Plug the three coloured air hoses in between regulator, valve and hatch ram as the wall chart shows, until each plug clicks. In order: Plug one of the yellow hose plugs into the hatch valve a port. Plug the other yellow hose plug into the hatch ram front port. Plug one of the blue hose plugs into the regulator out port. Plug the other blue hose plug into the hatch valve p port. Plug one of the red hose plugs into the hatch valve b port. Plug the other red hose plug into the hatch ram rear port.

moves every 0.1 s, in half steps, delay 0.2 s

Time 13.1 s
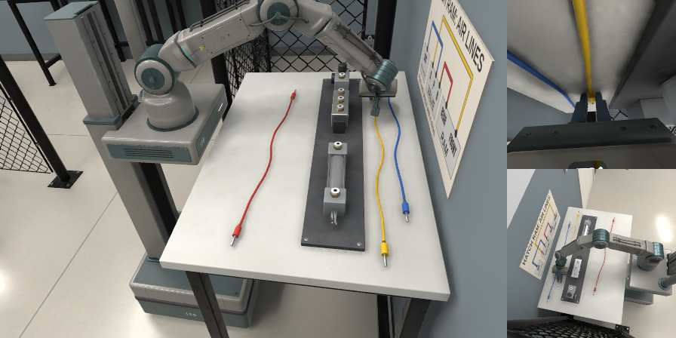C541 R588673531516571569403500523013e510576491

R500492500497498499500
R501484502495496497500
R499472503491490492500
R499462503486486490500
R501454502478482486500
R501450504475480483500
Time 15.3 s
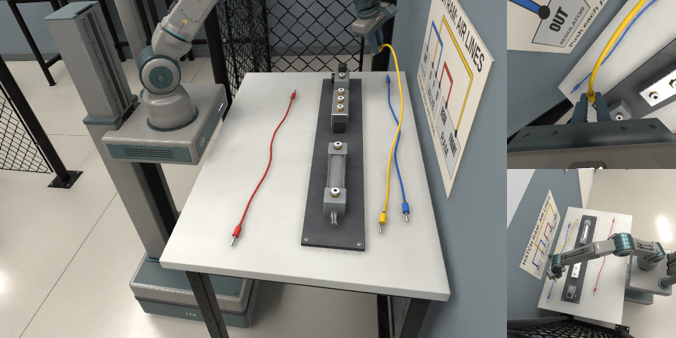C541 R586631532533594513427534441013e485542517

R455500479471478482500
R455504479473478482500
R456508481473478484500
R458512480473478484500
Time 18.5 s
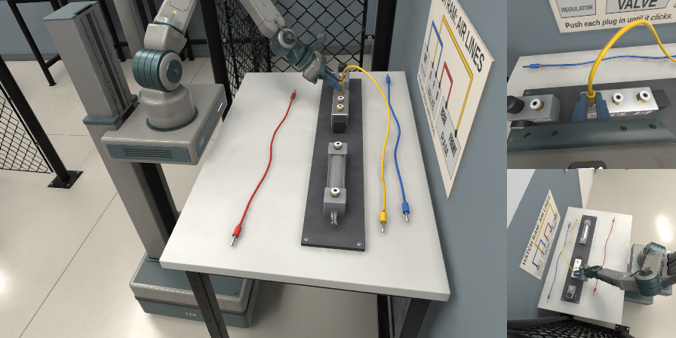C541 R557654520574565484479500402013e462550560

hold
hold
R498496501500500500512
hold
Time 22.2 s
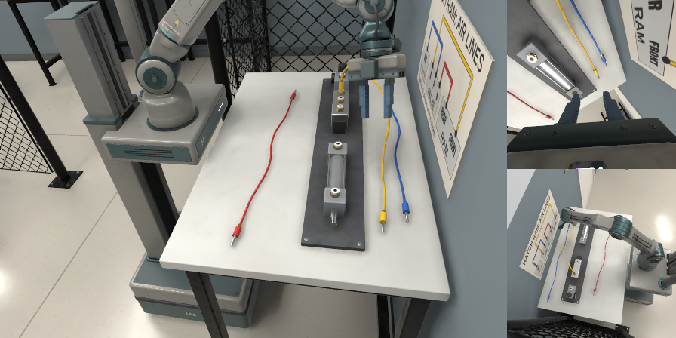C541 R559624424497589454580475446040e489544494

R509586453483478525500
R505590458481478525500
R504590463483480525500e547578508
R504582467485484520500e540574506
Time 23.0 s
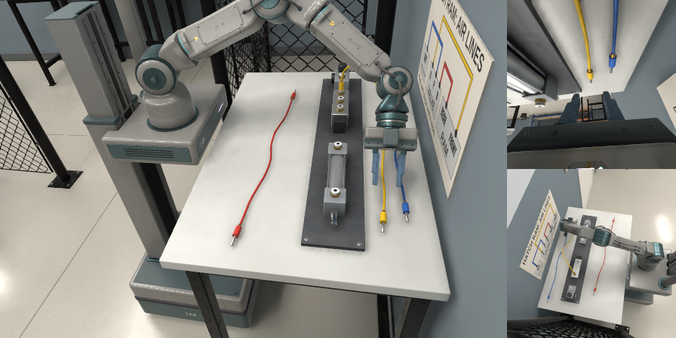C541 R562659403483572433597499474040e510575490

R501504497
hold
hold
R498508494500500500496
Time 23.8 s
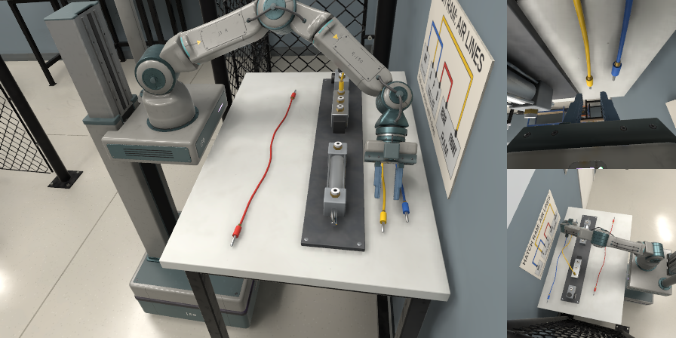C541 R561666400482571432597500474030e511580488

R494542481500504500500
R497528491
R498516494
hold
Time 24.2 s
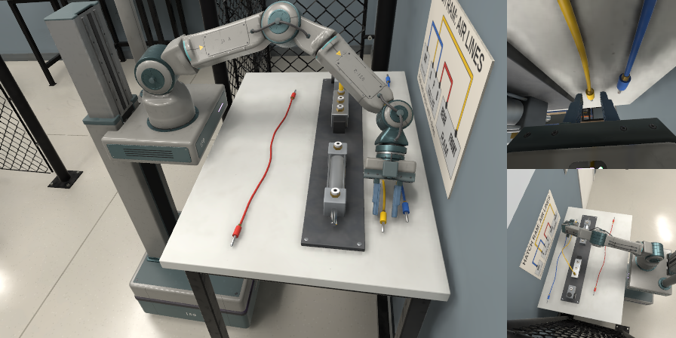C541 R560674396480571433596500472030e513585485

hold
R499504498500500500470
hold
hold
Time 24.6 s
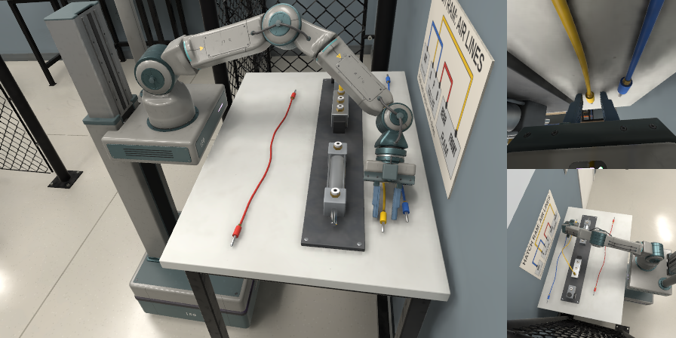C541 R560675396480571432596500472029e513587484

hold
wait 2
R499498498501502497500
R499492498502504493500
R497480499504506486500
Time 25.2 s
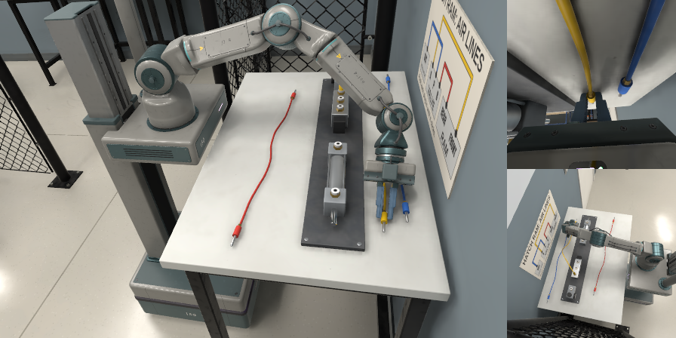C541 R560674396480571433596500471013e513587484

R496472501506508481500
R496470501508512474500
R498470501511514469500
R498470501514514466500
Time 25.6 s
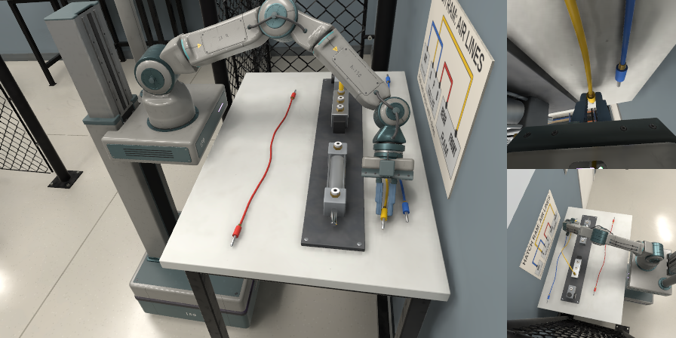C541 R560670396485575436594490467013e511581484

R496468501514514466500
R496468499514516466500
R498470501514514466500
R498470501516514465500
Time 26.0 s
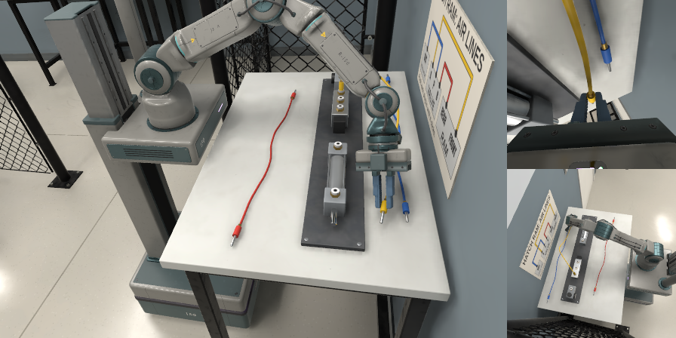C541 R559664396498582443584471455013e506570481

R496468501516514465500
R496466501516514467500
R496466501516512467500
R496466499518512466500
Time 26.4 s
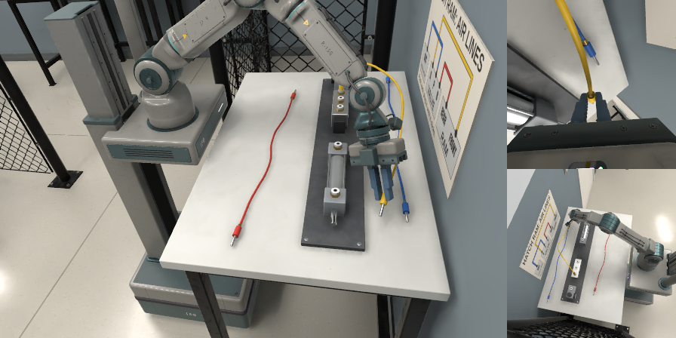C541 R559656396516587452567456441013e496556476

R494466500519514468500
R492466503520514470500
R491468505521512470500
R487466504521512470500
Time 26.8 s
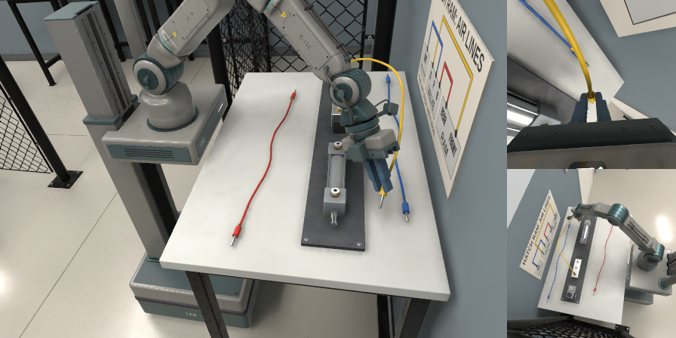C541 R558650396530587460552450430013e488549471

R484464503523514469500
R483466506524514471500
R479468507525514473500
R473470509525516475500
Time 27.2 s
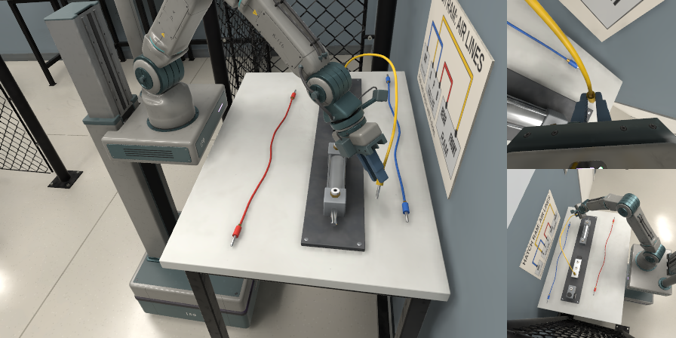C541 R555642397546584469532452418013e475541462

R470472512528516476500
R466476513528516478500
R462482513529518480500
R458494514528520482500
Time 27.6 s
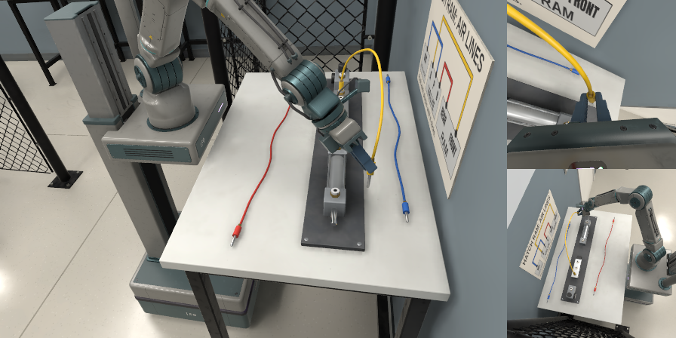C541 R550635400558579478514464408013e459537454

R458504514528522482500
R460516513528522484500
R464528512527522487500
R470534512522518490500
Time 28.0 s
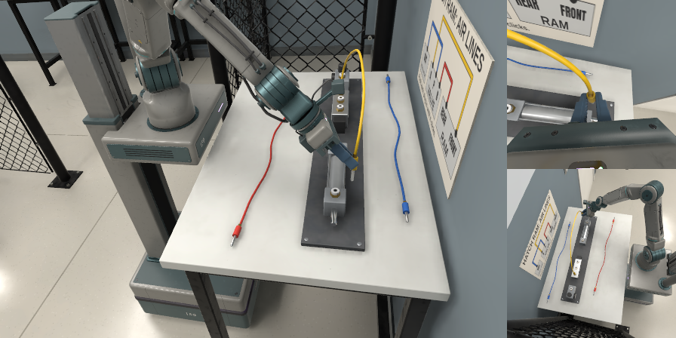C541 R541634403565574483495483402013e444535447

R474536511518516492500
R481528506511510494500
R487520504505504496500
R495510504
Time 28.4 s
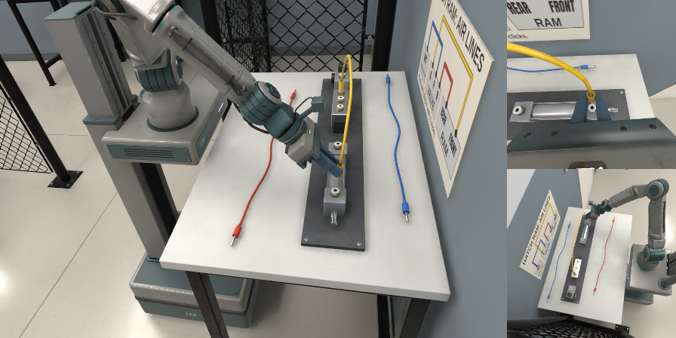C541 R535641405569571486481499402013e433540437

R498504501
hold
hold
R498506501502502499500
R496514501501502497500
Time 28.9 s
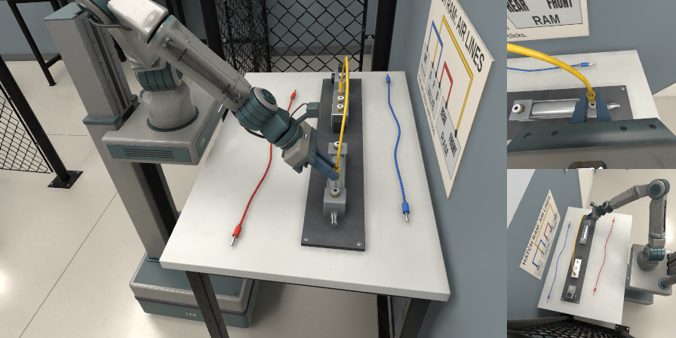C541 R534642405569571486480500402013e430543433

R496522501
R498528501499500498500
R501530502
R500530500
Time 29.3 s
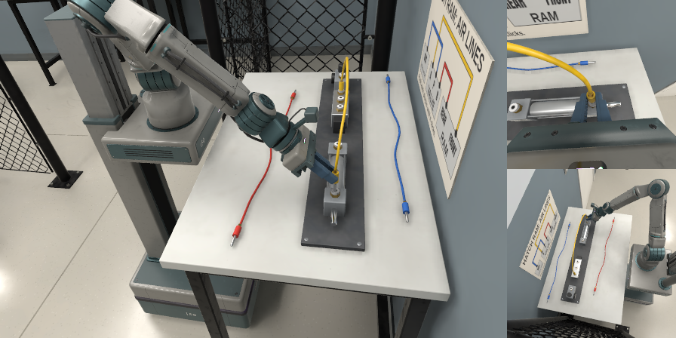C541 R533646405570570486479500402014e428546430

R500538500
R498540501
R498542501
R499534503
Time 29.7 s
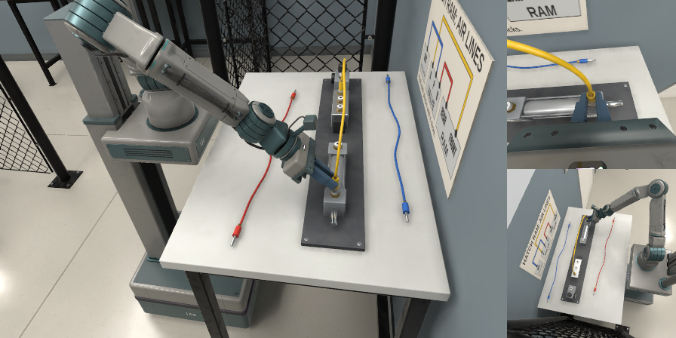C541 R533650405572568485479500402014e426552425

R499518503
R499510503
R499504503
R499500503
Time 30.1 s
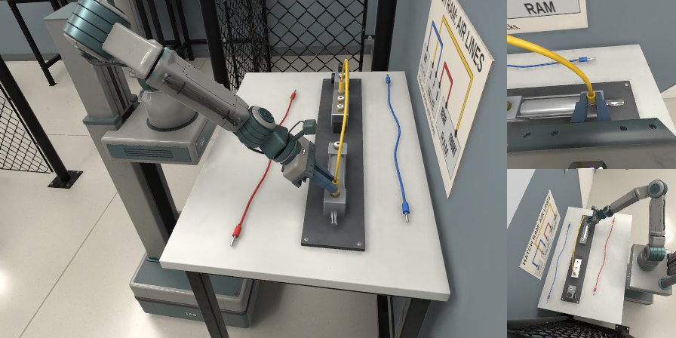C541 R534652405572568485479500402013e425555422

hold
R497498503
hold
hold
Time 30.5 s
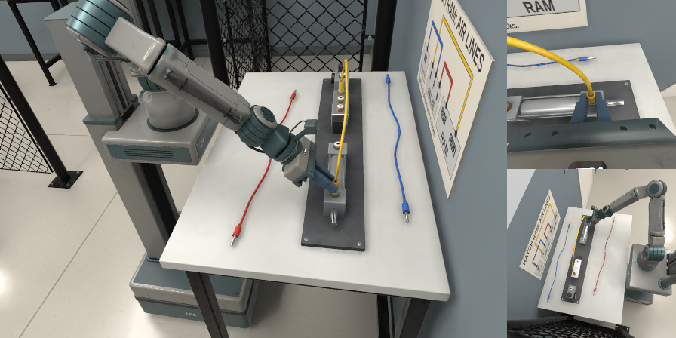C541 R534652405571569485479500402013e426554424

R497498503501498502511
hold
hold
hold
hold
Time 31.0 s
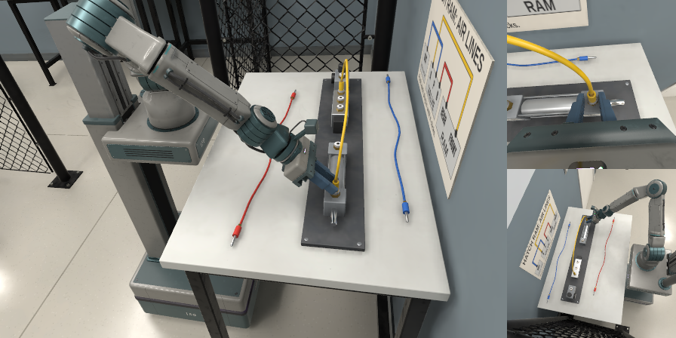C541 R533652406571569486480500402024e427553424

hold
R492494501
R484484503503502501500
R472466511505504503500
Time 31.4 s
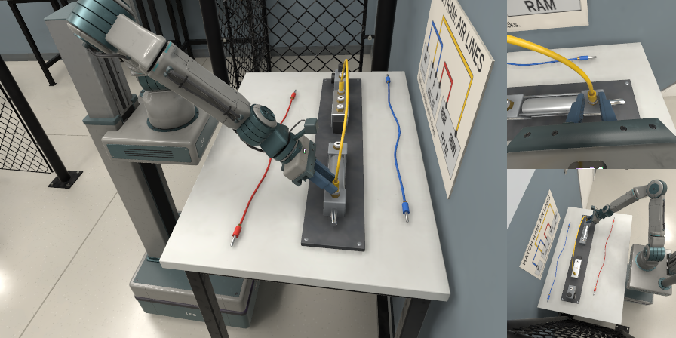C541 R533652406571570486480500402024e427553425

R463450523508506504505
R461434534511510507500
R465424546514514510505
R477422558517514513500e546398656
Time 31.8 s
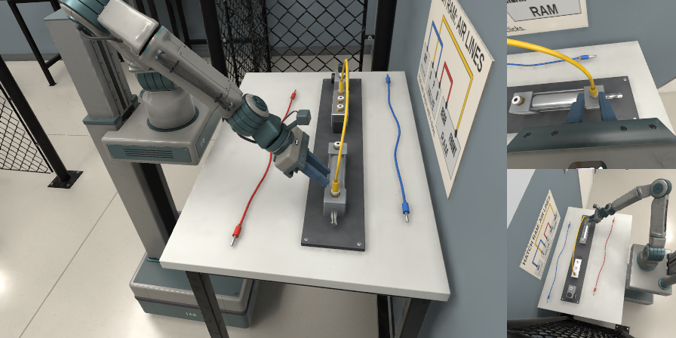C541 R527643409568572486476504403029e424540437

R486422566519516513504e554414668
R495420573519516513500e540438657
R500424576519516513500
R507434578522516514500
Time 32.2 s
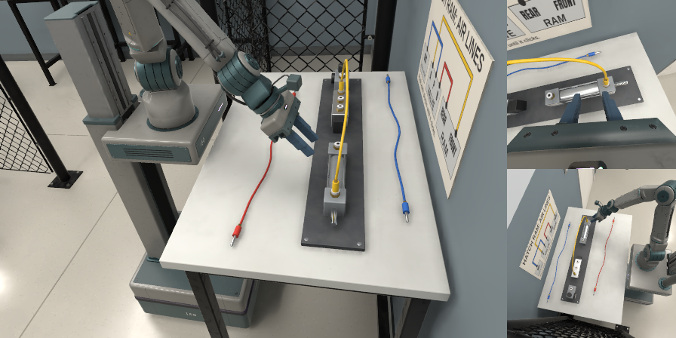C541 R522630419561578488467512406037e431525461

R517444581522516514500
R530458585520516515500
R539468586519516513503
R549480585519518513500
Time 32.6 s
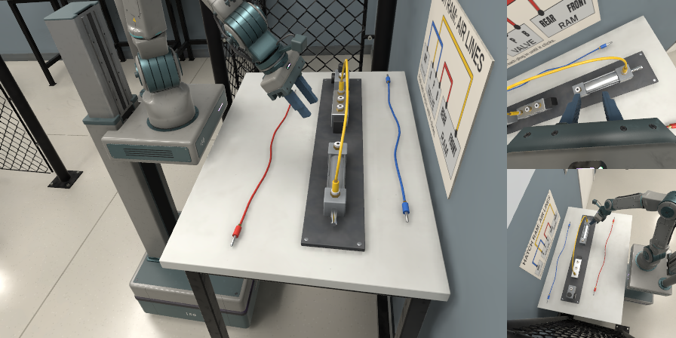C541 R524616436553585494455522414037e433518484

R556490585520518515500
R560496585520516515500
R561498583521516512500
R563500582521516512500
